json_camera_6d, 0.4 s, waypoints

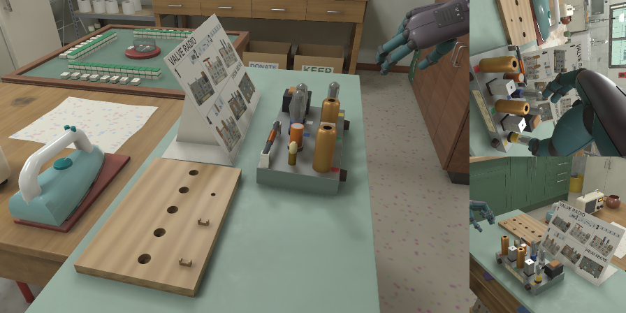R 320 -173 686, -6 33 94, -99 5 -9, 62, tips 15 8 124, 24 85 126, 7 85 125, -10 40 66, -21 39 60. Base. Camera 525, -1 -83 -56
{"arm": {"position": [0.320, -0.173, 0.686], "rotation": [0.077, 0.944, -0.322, -0.995, 0.052, -0.085], "gripper": 0.062, "thumb": [0.015, 0.008, 0.124], "index": [0.024, 0.085, 0.126], "middle": [0.007, 0.085, 0.125], "ring": [-0.010, 0.040, 0.066], "little": [-0.021, 0.039, 0.060]}, "base": [0.000, 0.000, 0.000]}

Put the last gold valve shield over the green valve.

{"done": true}
